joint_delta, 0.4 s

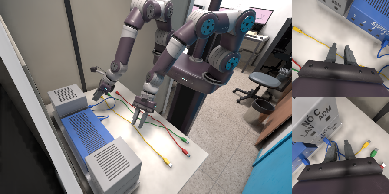R joints -10 28 48 80 85 -23 134, 540 -198 883, 47 -32 -82, -57 -82 0, 26. L joints -27 7 77 69 92 -25 131, 478 85 882, 53 20 -82, 37 -93 1, 26. Torso joints 733. Base. Camera 773 397 1377, -57 -54 -61, -74 66 11

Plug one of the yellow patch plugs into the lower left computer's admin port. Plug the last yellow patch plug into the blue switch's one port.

R479542450509645428509500 L522556437508631437510500 B500500500
